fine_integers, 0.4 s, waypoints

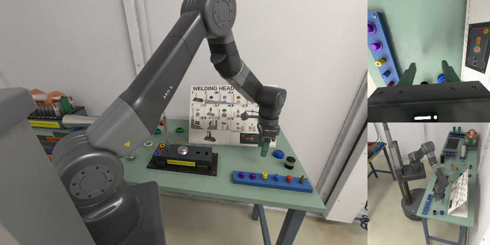R 243 -573 63, 0 0 -100, 91 -42 0, 58. Base. Camera -247 -154 504, 87 -16 -46, -22 -97 -6
24346,-57292,6273,-26445,-16900,0,5833,0,0,0

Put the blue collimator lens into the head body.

24513,-59827,9418,-28130,-14066,-72,5833,7,7,1
